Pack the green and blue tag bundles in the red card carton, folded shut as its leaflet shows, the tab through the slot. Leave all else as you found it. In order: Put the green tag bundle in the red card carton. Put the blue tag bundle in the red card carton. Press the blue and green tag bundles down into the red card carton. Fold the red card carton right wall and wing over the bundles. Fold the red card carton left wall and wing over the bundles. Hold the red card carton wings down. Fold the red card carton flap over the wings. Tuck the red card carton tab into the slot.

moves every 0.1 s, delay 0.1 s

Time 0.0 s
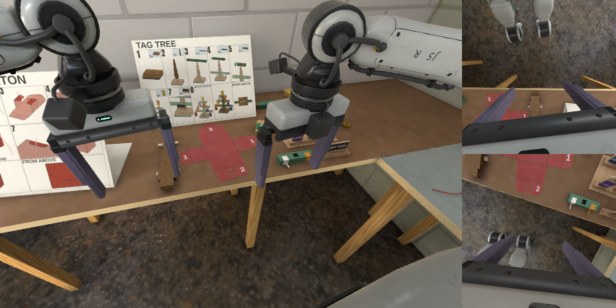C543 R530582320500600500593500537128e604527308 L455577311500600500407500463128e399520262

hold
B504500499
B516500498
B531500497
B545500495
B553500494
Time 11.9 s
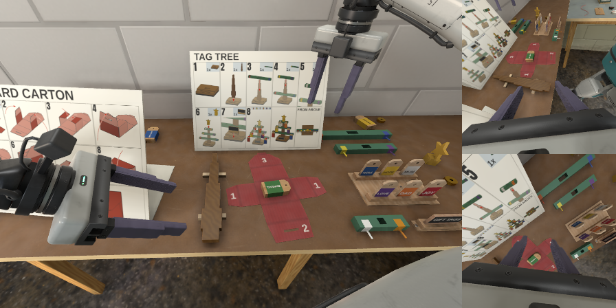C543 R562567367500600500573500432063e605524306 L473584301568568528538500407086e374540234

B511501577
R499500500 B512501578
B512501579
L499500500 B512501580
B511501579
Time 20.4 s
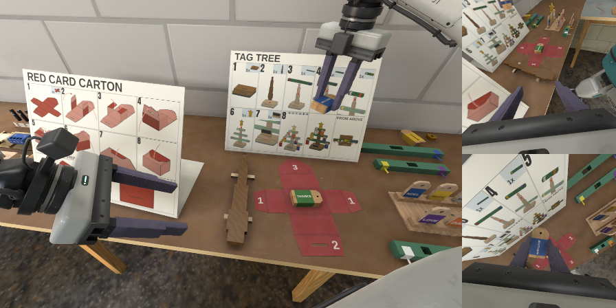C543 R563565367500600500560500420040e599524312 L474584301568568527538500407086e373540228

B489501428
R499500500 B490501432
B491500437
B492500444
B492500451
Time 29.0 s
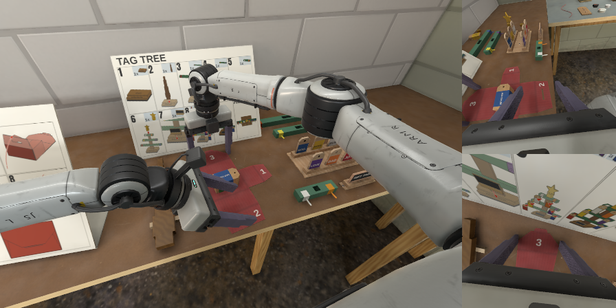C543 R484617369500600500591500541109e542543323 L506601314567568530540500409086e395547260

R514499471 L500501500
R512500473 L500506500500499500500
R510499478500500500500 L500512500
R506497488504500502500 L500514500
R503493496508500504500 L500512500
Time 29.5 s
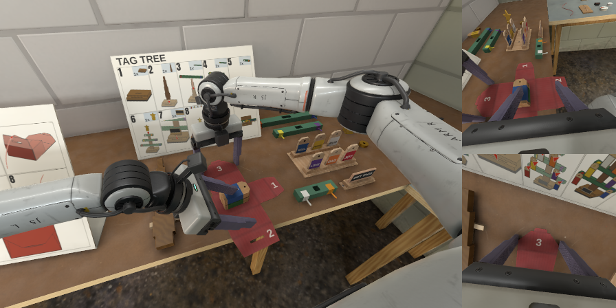C543 R490616356499600502591500541109e558542325 L506605314567568530541500409086e395548260

R502486497511500505500 L499510499499500500500
R502480495514500506500
R503477491515500507500
R505476488513499506500
R506478485510499505500
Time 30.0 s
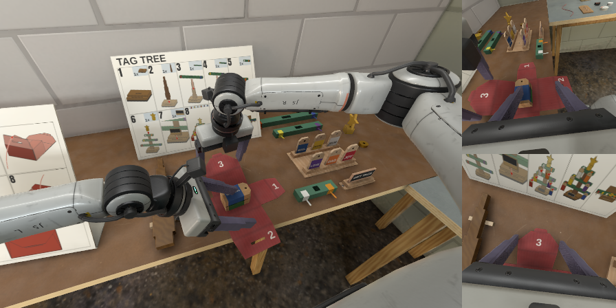C543 R492606353488595528591500541109e573538323 L507605315567567532541502409086e395550260

R507482485508500504511
R504489490504500502500
hold
L499509498
hold
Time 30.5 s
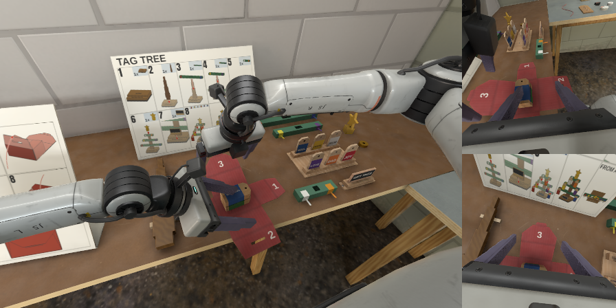C543 R494600348483591538591500541120e580535321 L507605315567567532541502409086e395550260

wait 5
R500501501
hold
R500501501
R500501501
hold
R500500502500501500460
R497499507498506500460
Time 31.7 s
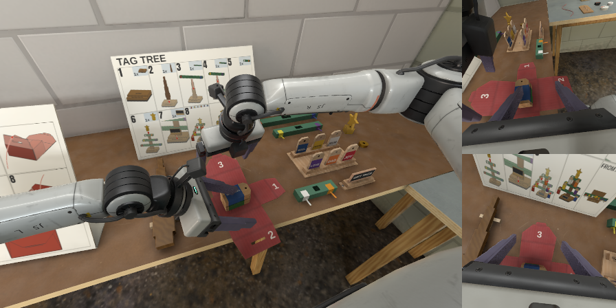C543 R494600348483591537591500541120e580535322 L507605315567567532541502409086e395550260

R494497513496513501460e484494504
R495499513494521501500
R497501509492527501500
R497502507491529501460
R497503506491529501460
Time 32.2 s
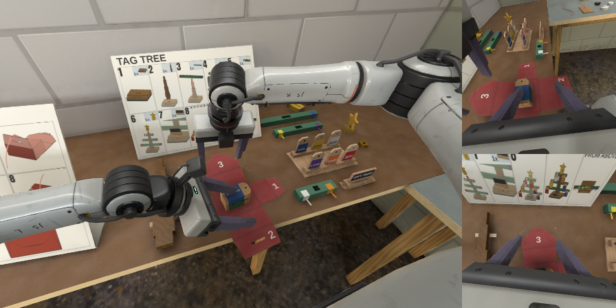C543 R492599353493594532599504512082e571533324 L507605315567567532541503409086e395550260

R498503506491529501460
R498503507491530501460
R498504507491530501473
R497504506492529501500
R497503507492529501500
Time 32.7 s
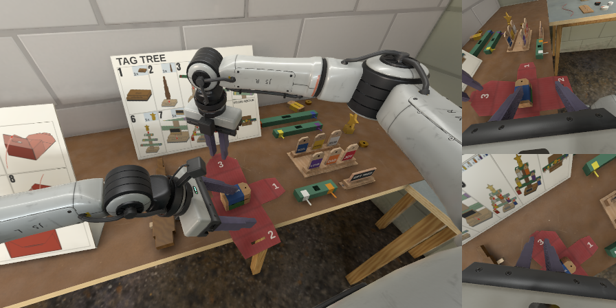C543 R490601356505599515590502456026e559535325 L507605315567567532541503409086e395550260

R497503507491530501500
R498504506491530502500
R498505505492528502500
R499509504494522501500
R499515503496514500500
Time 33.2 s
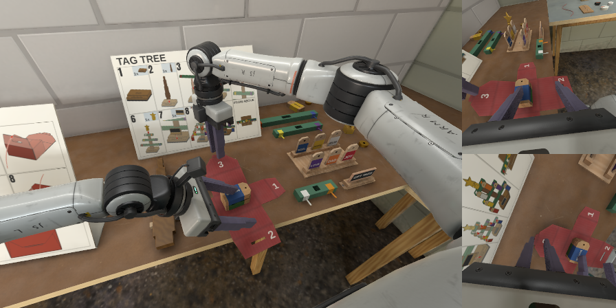C543 R489603359505600495552493415026e550537325 L507605315567567532541503409086e395550260

R499515502498507500500
R500511501500502500500
R501507500503500501500
R501505499506500503500
R501507499507500503500
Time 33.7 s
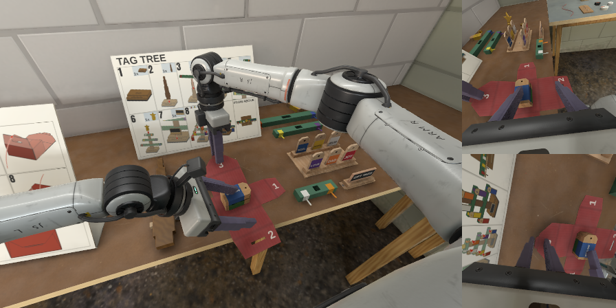C543 R489609360504600492540491409026e550541325 L507605315567567532541502409086e395550260

R500511500506499503500
R500514501506499503500
R500513500507500503500
R501511499508500503500
R501508497507500503500
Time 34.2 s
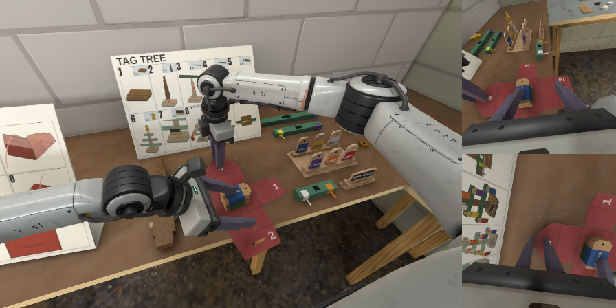C543 R489613360498600506540506409025e559543325 L507605315567567532541502409086e395550260

R502504496506500503500
R502501495
R503502495498499499500
R502502496494499497500
R502503497492500497500
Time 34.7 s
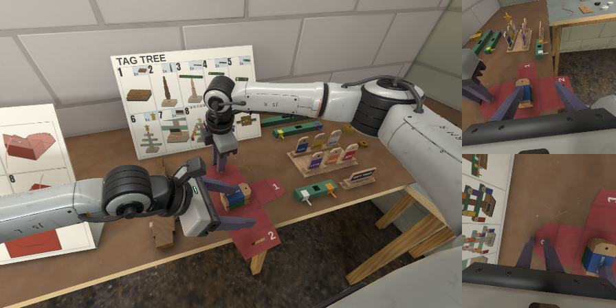C543 R489615358494599514540515410026e564544325 L507605315567567532541502409086e395550260

R501503498493500497500
R500503499495500498500
R500500500497500498500
R500489502
R502477503500500500540 L499508499
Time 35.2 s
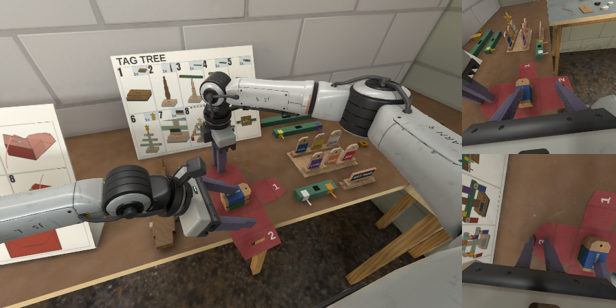C543 R490616357498600503540504409026e560544325 L507605315567567532541502409086e395550260

R517470505500500500540 L498501505495500503500
R533470504499500500540 L498496513495500505500
R545481493499500500540 L498501526495500507500
R550494480499500499540 L497510534495500508500
R550502473498500499539e552498484 L498521523496500506500
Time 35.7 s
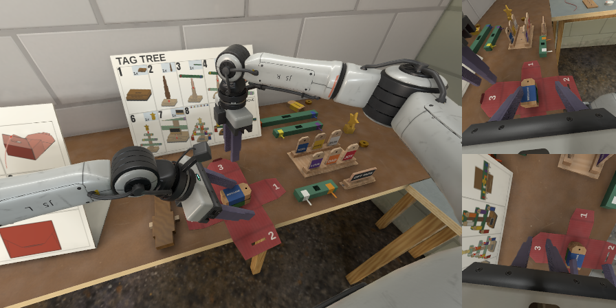C543 R503602357499600503540503409047e572538323 L506605321563573528541501409086e399547264

R548507470e550499482 L500527508
R542515466498500499500 L499523501
R533523465 L500514500
R520526476 L500507500
R508523490
